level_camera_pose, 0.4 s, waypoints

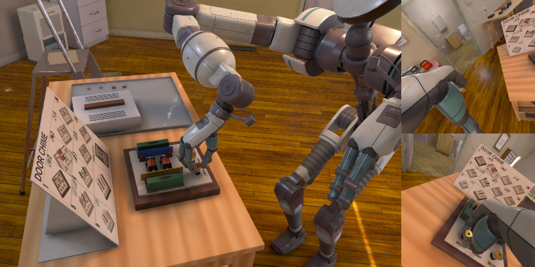R 23 665 790, 1 100 0, -94 1 -35, 13, tips 22 41 153, 34 74 154, 9 74 154. L 325 437 493, 0 100 0, 72 0 70, 119, tips 22 14 152, 30 -130 154, 6 -130 154. Base. Camera 732, 3 57 82, 100 -5 0
R506666447501600500406501465013t500500500i500500500m500500500 L581609373500600500572500570119t500500500i500500500m500500500 B500500500

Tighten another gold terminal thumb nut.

R506666447501600501411501545000t501516495i499492498m499493497
